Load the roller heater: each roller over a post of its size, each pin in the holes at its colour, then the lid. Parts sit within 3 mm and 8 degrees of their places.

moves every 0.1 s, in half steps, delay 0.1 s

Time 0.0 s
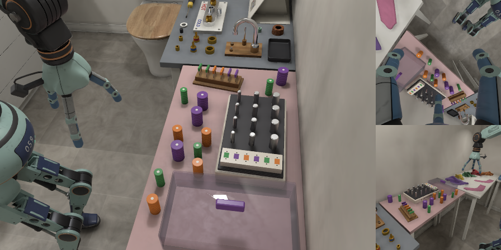C547 R432621373501600500491500600142t500418647i571541647m429541647e358532411

hold
B502501499
B507505496
B513510493
B521516490
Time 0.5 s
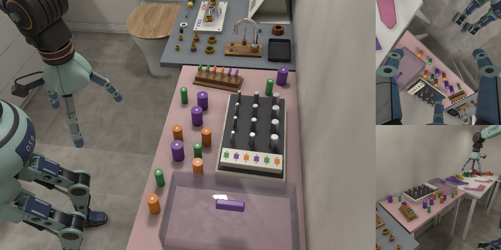C547 R433621373501600500492500600142t500418647i571541647m429541647e359532412

B527520486
B533524483
B537527481
B542531478
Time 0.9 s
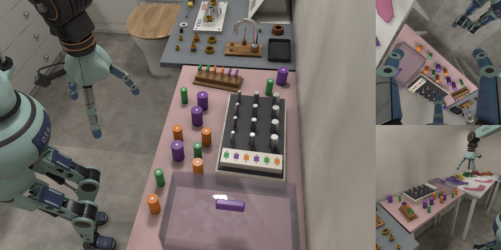C547 R443620379501600500497500600142t500418647i571541647m429541647e369532420

B544532477
B548534475
B548534475
B549535475
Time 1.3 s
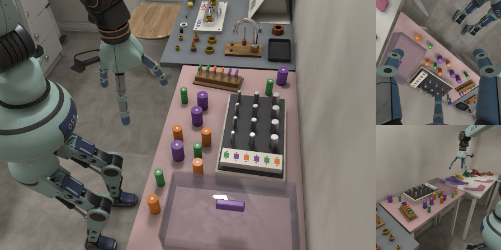C547 R459620388501600500504500600142t500418647i571541647m429541647e388532433

B547535476
B546534476
B542531477
B540529479
